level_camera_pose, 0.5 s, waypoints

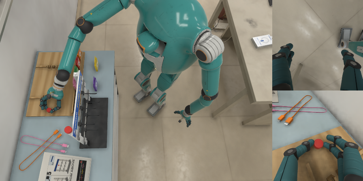R -480 1107 353, -44 62 -65, -89 -21 40, 27, tips 0 -18 146, 12 31 146, -12 22 148. L 417 1565 427, 0 100 0, -69 0 72, 126, tips 0 75 145, 12 -74 147, -12 -74 147. Base. Camera 1916, 2 92 40, 100 -3 0
R380777338456562435411479540027t500500500i500500500m500500500 L604891357500600500431500572126t500500500i500500500m500500500 B500500500

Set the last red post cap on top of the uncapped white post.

R381764339456562435411479540012t500505498m500496499
